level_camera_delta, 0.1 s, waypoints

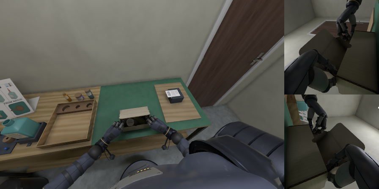R 44 627 309, -47 33 82, -72 -68 -14, 8, tips 9 30 123, 23 49 124, 6 58 126, -10 42 56, -22 42 51. L -141 626 279, 20 33 92, -73 68 -9, 8, tips 11 -31 123, 23 -49 125, 6 -60 126, -10 -43 56, -22 -42 51. Base. Camera 726, 0 76 65, 100 0 0

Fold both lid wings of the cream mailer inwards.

R508493479500499501539t506476501i501527501m500519500r500499504l501498505 L506489478500500500505t502501500i501494500m500499500r500500500l501501501 B500500499
